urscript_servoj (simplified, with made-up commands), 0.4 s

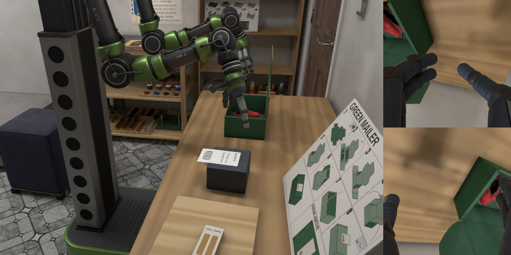R joints -4 6 106 -27 -90 -114, 543 -210 935, 10 18 -98, -45 88 12, 126, tips 0 -75 145, 12 74 146, -12 74 146. L joints 6 4 109 -14 -85 -102, 572 234 956, 34 -40 -85, 28 91 -31, 27, tips 0 23 146, 12 -21 146, -12 -21 147. Torso joints 695. Base. Camera 581 -1217 1378, -17 88 -44, 98 18 -1
right: servoj([-0.0781, 0.1056, 1.8549, -0.4711, -1.5783, -1.9885])
right: rq_move(0)
right: set_thumb([0.000, -0.075, 0.145])
right: set_index([0.012, 0.074, 0.146])
right: set_middle([-0.012, 0.074, 0.146])
left: servoj([0.0972, 0.0758, 1.9104, -0.2368, -1.4827, -1.7760])
left: rq_move(201)
left: set_thumb([0.000, 0.023, 0.146])
left: set_index([0.012, -0.021, 0.146])
left: set_middle([-0.012, -0.021, 0.147])
set_torso([0.695])
set_base([0.000, 0.000, 0.0000])

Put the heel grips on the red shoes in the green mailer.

right: servoj([0.1717, 0.1148, 1.8315, -0.4797, -1.5355, -2.0708])
right: set_index([0.012, 0.074, 0.147])
right: set_middle([-0.012, 0.073, 0.146])
left: servoj([0.0966, 0.0761, 1.9100, -0.2378, -1.4827, -1.7756])
left: set_index([0.012, -0.022, 0.147])
left: set_middle([-0.012, -0.022, 0.147])
set_base([0.000, 0.000, -0.0001])
